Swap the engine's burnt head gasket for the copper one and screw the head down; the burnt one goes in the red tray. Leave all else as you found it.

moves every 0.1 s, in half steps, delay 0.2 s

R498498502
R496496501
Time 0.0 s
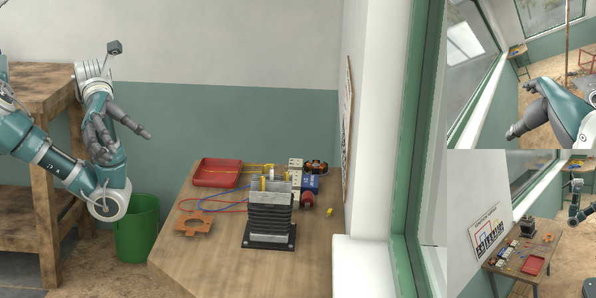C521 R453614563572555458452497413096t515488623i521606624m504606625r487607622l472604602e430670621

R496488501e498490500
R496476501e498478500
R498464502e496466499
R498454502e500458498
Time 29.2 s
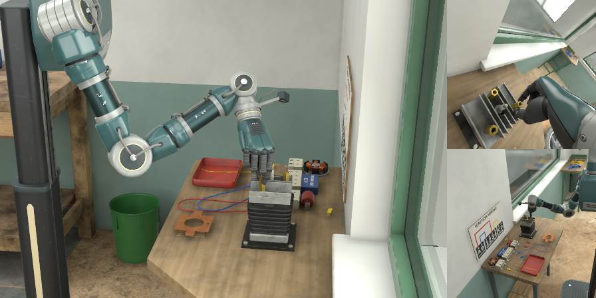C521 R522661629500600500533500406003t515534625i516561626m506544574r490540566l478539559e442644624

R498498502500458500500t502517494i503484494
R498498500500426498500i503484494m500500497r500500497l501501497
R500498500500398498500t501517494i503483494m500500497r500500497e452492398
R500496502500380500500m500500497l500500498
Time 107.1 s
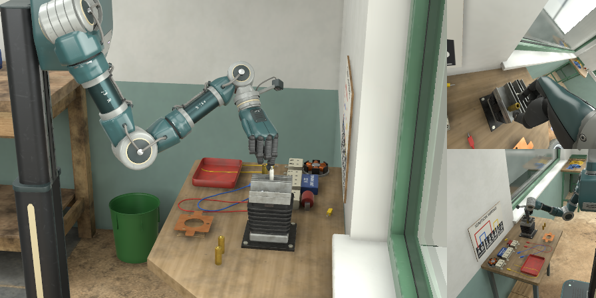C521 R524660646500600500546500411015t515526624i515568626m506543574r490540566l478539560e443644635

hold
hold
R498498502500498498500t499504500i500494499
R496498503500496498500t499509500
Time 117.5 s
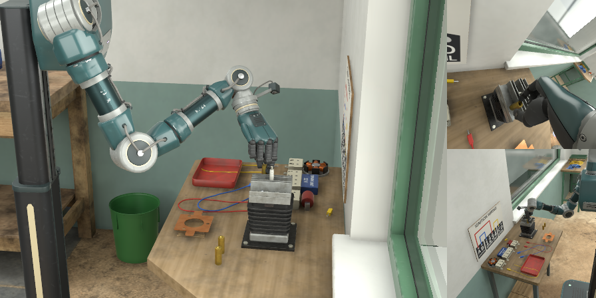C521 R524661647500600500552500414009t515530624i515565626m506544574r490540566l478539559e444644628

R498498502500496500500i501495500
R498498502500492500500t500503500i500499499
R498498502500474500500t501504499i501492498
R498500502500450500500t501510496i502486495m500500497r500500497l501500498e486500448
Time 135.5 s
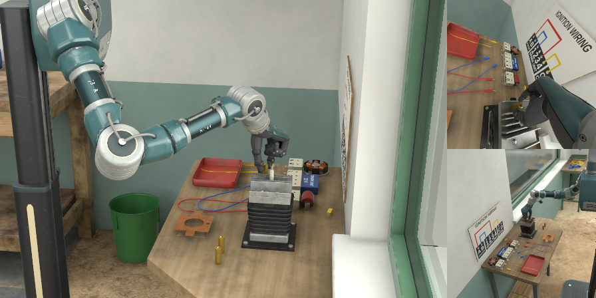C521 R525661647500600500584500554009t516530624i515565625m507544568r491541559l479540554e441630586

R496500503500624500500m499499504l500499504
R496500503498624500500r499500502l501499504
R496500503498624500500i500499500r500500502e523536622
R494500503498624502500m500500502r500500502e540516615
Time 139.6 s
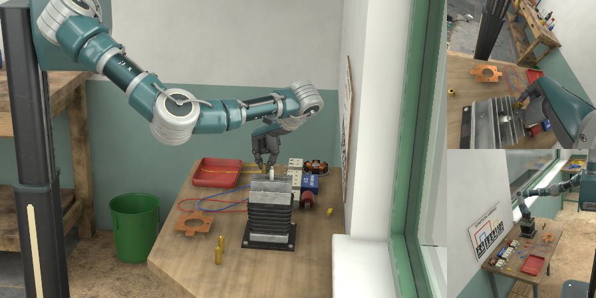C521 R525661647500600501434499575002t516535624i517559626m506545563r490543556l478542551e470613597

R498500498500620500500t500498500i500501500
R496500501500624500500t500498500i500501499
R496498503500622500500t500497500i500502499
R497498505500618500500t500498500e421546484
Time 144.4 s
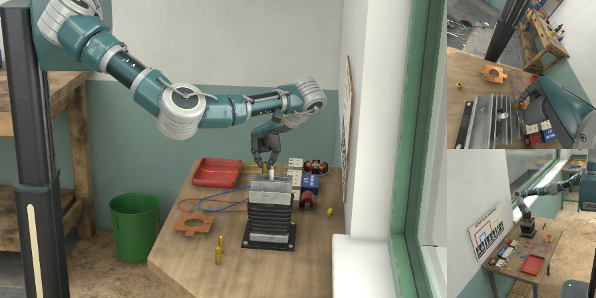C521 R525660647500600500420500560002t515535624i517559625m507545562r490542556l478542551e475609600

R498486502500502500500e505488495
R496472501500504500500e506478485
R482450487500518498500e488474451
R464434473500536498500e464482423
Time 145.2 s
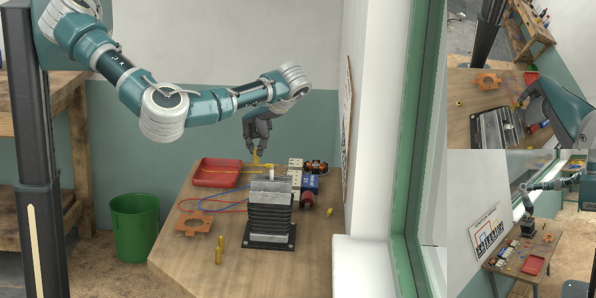C521 R511649635500600500455500589002t516535624i517559625m507545562r490543556l478542551e460607578

R415568434500598500500
R424580441500600500500
R435592447500598500500
R442602452500594500500
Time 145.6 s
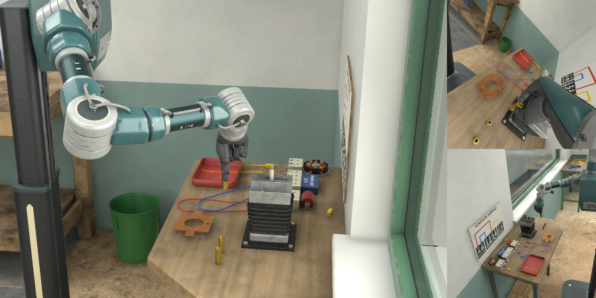C521 R496662622500600499515501599002t516535624i517559625m507545562r490543556l478542551e426602558

R454608463502584500500
R463610471502572498500
R477598483500552498500
R487578494500534498500
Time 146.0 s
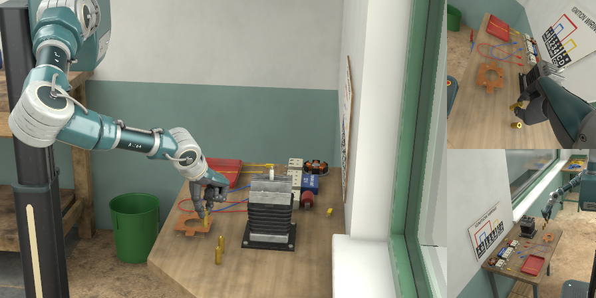C521 R486683613499600500568500573002t516535624i517559625m507545562r490543556l478542551e411597554

R496552501500518498500
R498534502
R500518502
hold
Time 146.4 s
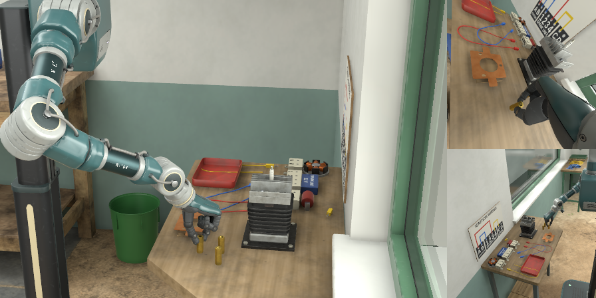C521 R484696612500600500579500561002t516535624i517559625m507545562r490543556l478542551e408605557

hold
Rt503513496i501488496
R498502502500498500500t501506498i500495498
Rt500499500i500501500
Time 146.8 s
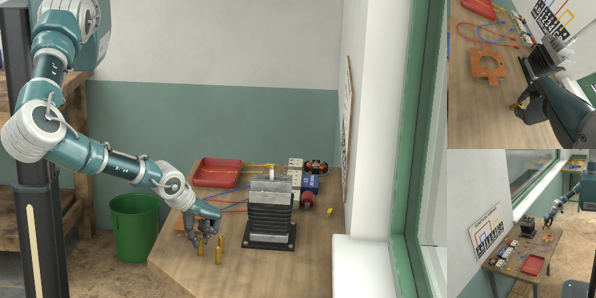C521 R485696612500600500579500561002t516535624i517559625m507545562r490543556l478542551e408606558

R498498500t500499500
R498482502t500498500i500501500
R501462504497496496500t500498500i500502500
R503428508488488477500t500496500i500504500m500500501
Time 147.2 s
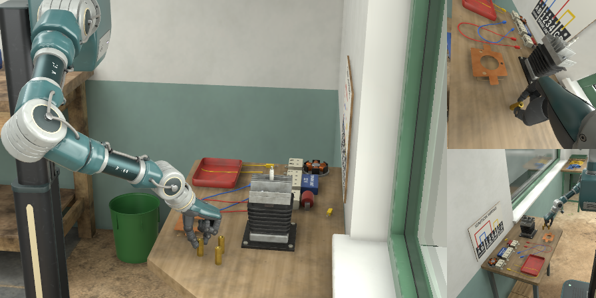C521 R484696612500600500578500562005t516533624i517561625m507545562r490543556l478542551e408605557

R509400517479480459500t499490500i499510500m500499505r500500503l500499501
R525386531472468448500t500488500i499512500m500499506r500498506l500498505
R547388539470462450500t500490500m500500506r500499504l500499504
R565402543475460467500i499505500m499500506r500498506l501499506e532496497
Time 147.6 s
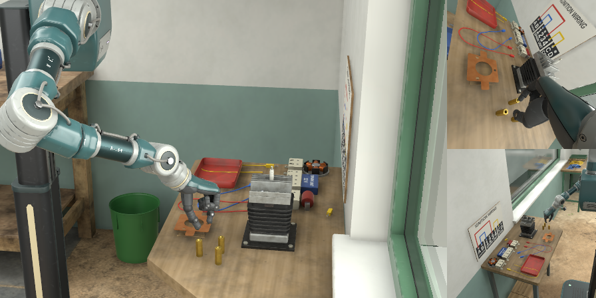C521 R488677614525596490568491573019t515524624i516570625m507544567r490542559l478540552e403598554

R575418543479460485500m499499505e556514506
R584434548484458498500m500499504l501499504e572546523
R593442554489458506500r500500502e594568542
R599450562491458505500m500500501e611566554
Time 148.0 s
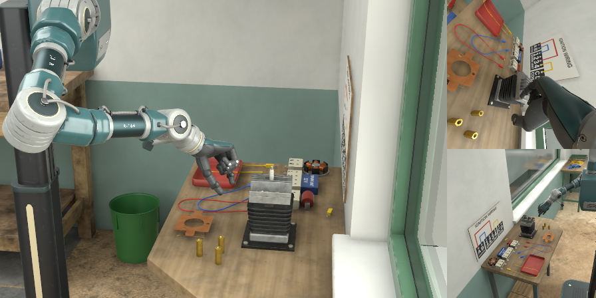C521 R504660623542589485543495590026t515519624i515575625m506543573r490540565l479539558e414602556

R601462563494460499500r500500501e612550558
R585482552495470495500
R554502534497482494500
R525510516499492494500
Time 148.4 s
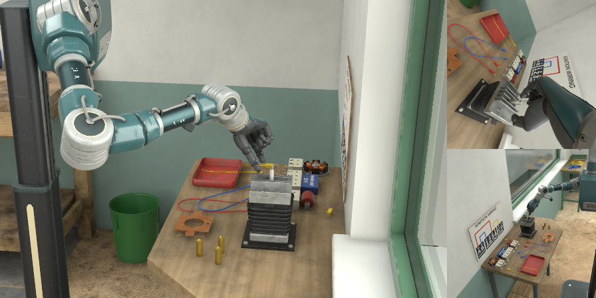C521 R526653636545589492516500599026t515518624i515575625m506543574r490540566l479539560e435614568

R507506507
hold
hold
hold
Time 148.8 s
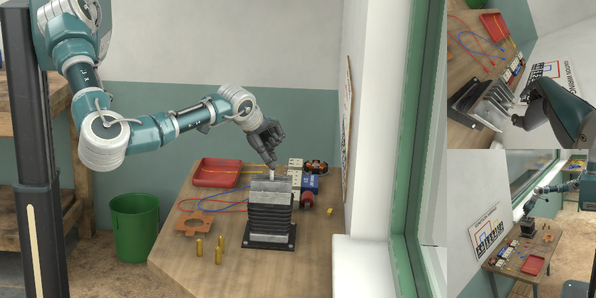C521 R528654637547588493514500599026t515518624i515575625m506543574r490540566l479539560e438616570

Rt500499501i500502501m500500501
Rt499493501i501509501m500501509r500499505l500500501
Rt499482502i501519501m498514535r499500523l501498514
Rt500475499i505521499m498537546r497527550l499510538
Rt500478497i505520497m498557537r497555549l494542546
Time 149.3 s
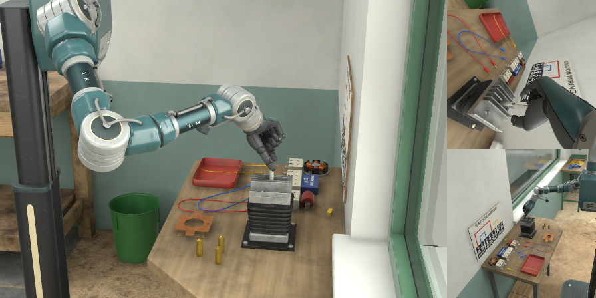C521 R528654637547588493514500599049t514505626i516590627m505549600r490538583l480536569e438616570

Rm500543515r498563527l491562527
Rm500525502r500536505l494552503
Rm500511500r501517498l499523495
Rm500507500r500507499l501507497
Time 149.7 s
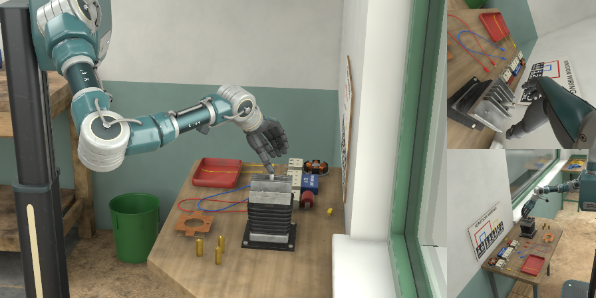C521 R528654637547588493514500599096t515489623i521605624m504600625r487600623l471595607e438616570

Rl500504498
Rt500502501i500499501m500501500r500501500l500501500
R498506502t500512502i500489502m500494500r500494500l500495502
R498518502t501517501i500484501m500488500r500488500l500492504
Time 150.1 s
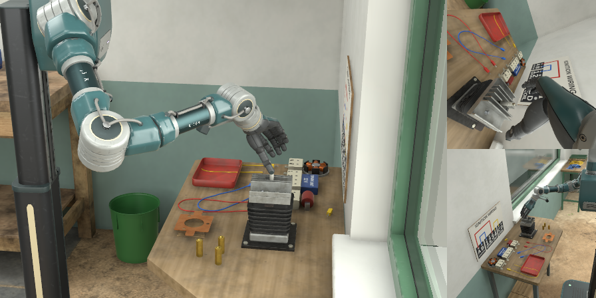C521 R528654637547588493514500599096t514489623i521605624m504606626r487606622l472602604e438616570

R496530503t501513500m500489499r500489500
R496534503500500500500t500509500i500491500m500489500r500489500l500494503
R498534500t500510500i500489500m500488500r500489500l501491502
R498534502t500514500i500488500m500488500r500489500l501489502
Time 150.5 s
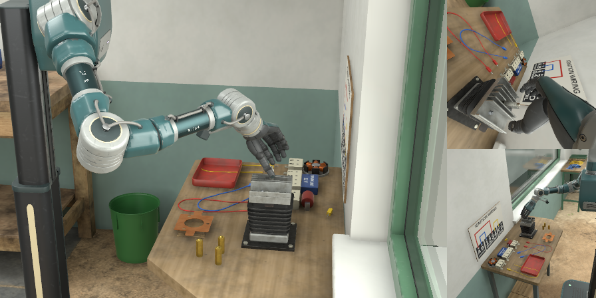C521 R528659637547588493514500599071t515505624i521589625m504593625r488593622l472594607e437617571

R498530502t500512500i500489500m500488500r500489500l500489501
R498524502t500510500i500488500m500488500r500488500l500488500
R498516500t500501500i501500500m500488500r500488500l500489500
R496514501t500499500i500498500m500501500r500494500l500495500
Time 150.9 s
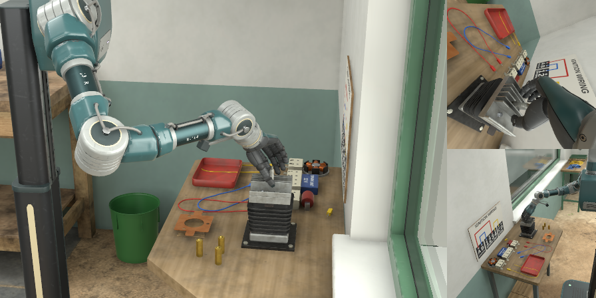C521 R528665637547588494514500599045t515518625i521577626m504578625r488578622l472579610e436619572

R498512500t502517497i500490498m500498499
R498508500t503533491i499482496m500494498r500498499
Rt505542485i499477494m500489497r500495499
R498506500t505540485r501494499
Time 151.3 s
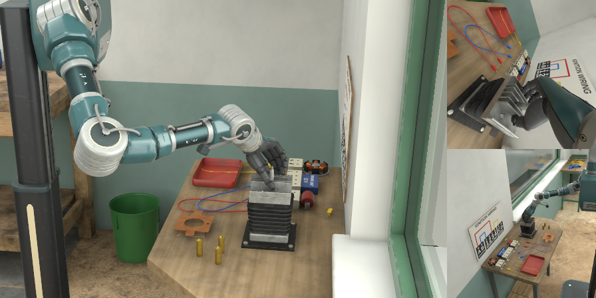C521 R528667637547588494514500599043t515519624i521576626m504577625r487572622l472574610e436620572

R498496500t505541484i500474493m501487496l500497500
R498482500
R498464502r501493498
R496446503
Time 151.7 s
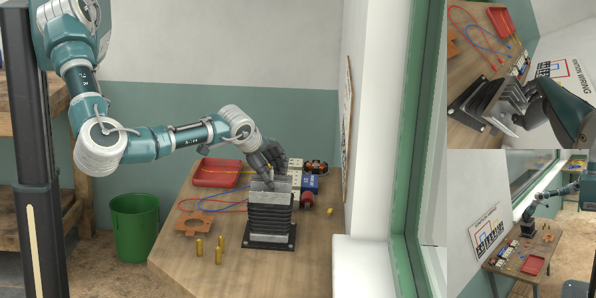C521 R528666636546588493514500599042t516520624i522576626m504577625r488572622l472571610e436619572

R493430495
R491422481
R486432450
R481454414
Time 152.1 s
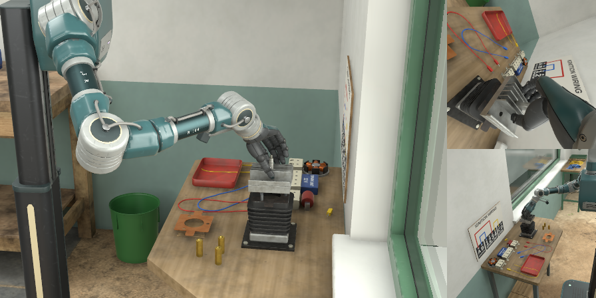C521 R528655635547588493514500599042t518520624i522576626m504576625r488572621l472571610e437615569

R475492392t500540484m500487497r500495499
R475524391
R477556402
R483574416
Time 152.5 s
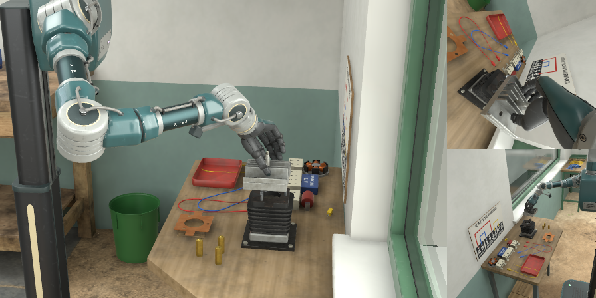C521 R523653614547588494514500599042t517520624i522576626m504576625r488572621l472571610e427605559

R485592431
R487600443
R488608459
R490610471
